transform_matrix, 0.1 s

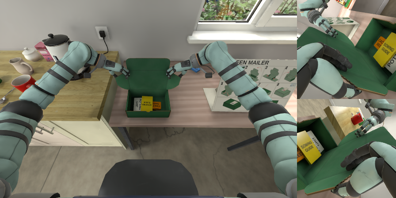R 549 -131 1012, 22 22 -95, -7 97 21, 35, tips 11 14 105, 18 60 106, 4 64 106. L 548 137 1011, 22 -22 -95, 6 98 -21, 35, tips 11 -15 104, 18 -60 105, 4 -64 106. Base. Head 0 48. Camera 115 0 1404, 60 0 -80, 0 -100 0
right matrix: -0.973 -0.074 0.220 0.549 -0.024 0.975 0.221 -0.131 -0.231 0.210 -0.950 1.012; gripper: 0.035; thumb: 0.011 0.014 0.105; index: 0.018 0.060 0.106; middle: 0.004 0.064 0.106
left matrix: -0.974 0.061 0.216 0.548 0.014 0.976 -0.215 0.137 -0.224 -0.207 -0.952 1.011; gripper: 0.035; thumb: 0.011 -0.015 0.104; index: 0.018 -0.060 0.105; middle: 0.004 -0.064 0.106
base: 0.000 0.000 0.000
head: 0.000 0.846

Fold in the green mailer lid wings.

right matrix: -0.968 0.027 0.250 0.542 0.079 0.977 0.200 -0.130 -0.239 0.213 -0.947 1.011; gripper: 0.018; thumb: 0.013 0.019 0.105; index: 0.018 0.056 0.106; middle: 0.004 0.061 0.105
left matrix: -0.969 -0.033 0.244 0.542 -0.084 0.976 -0.202 0.135 -0.232 -0.216 -0.949 1.009; gripper: 0.018; thumb: 0.012 -0.018 0.104; index: 0.018 -0.056 0.105; middle: 0.003 -0.064 0.105
base: 0.000 0.000 -0.001
